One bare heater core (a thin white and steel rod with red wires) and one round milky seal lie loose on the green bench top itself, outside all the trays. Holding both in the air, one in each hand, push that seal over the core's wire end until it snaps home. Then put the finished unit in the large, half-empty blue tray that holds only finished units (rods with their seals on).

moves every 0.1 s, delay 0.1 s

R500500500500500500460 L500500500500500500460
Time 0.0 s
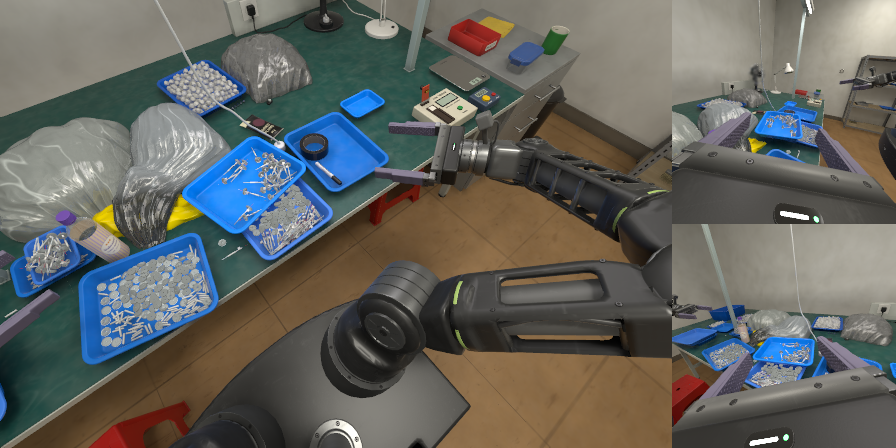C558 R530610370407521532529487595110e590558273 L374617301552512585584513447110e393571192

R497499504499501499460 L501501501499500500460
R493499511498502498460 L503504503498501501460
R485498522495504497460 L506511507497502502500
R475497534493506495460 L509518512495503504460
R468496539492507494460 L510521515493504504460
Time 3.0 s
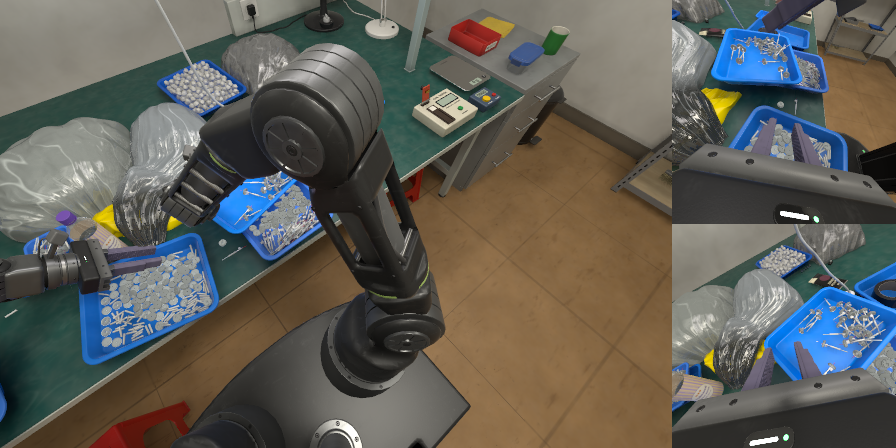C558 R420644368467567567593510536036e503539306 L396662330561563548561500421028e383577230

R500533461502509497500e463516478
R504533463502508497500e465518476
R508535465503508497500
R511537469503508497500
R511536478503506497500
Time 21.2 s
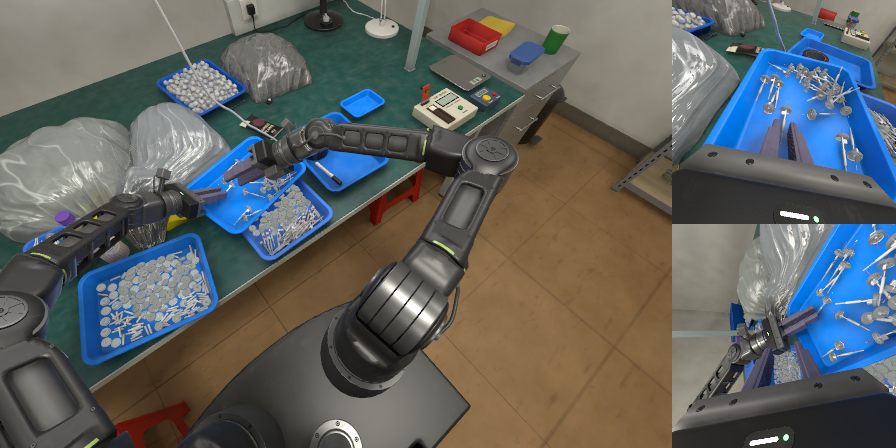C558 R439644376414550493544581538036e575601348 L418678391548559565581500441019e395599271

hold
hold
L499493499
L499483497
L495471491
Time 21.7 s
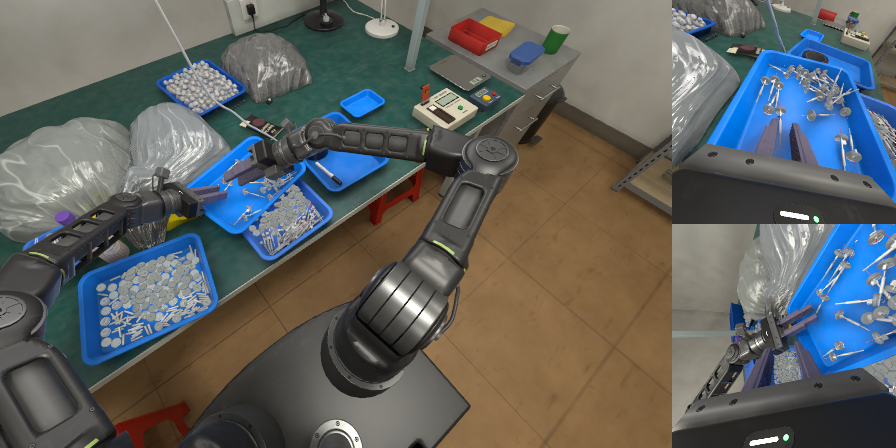C558 R439644376414550493544581538036e575601348 L418676391548559565581500441022e395598271

L487461482e491473479
L484464478
L487477481
L493489488
L497496495
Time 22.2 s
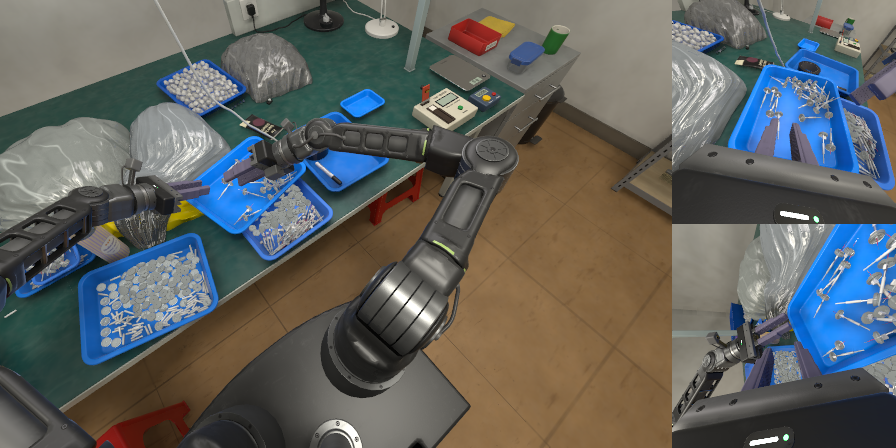C558 R439644376414550493544581538036e575601348 L412660382547559565581500441022e391586262

hold
hold
hold
hold
hold
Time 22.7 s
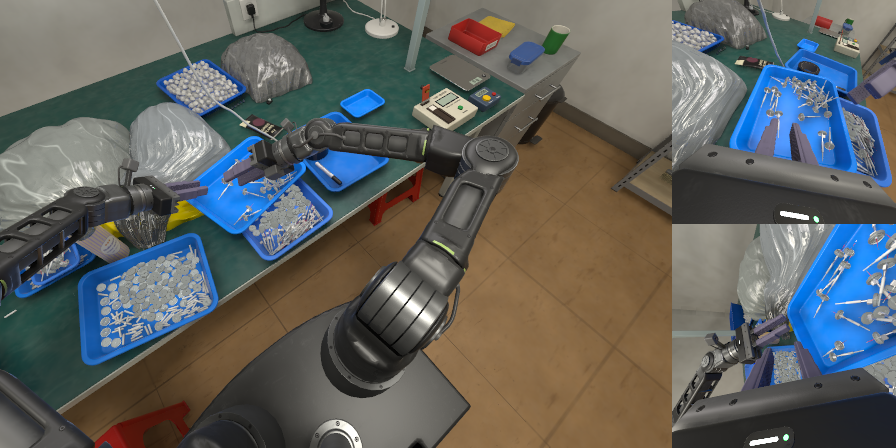C558 R439644376414550493544581538036e575601348 L412660382548559565581500441022e391585261

hold
hold
hold
hold
hold
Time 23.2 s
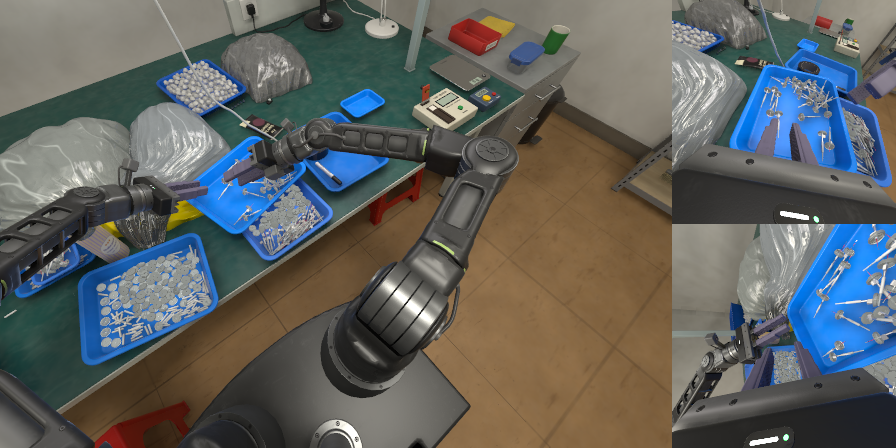C558 R439644376414550493544581538036e575601348 L412660382548559565581500441022e391585261

done
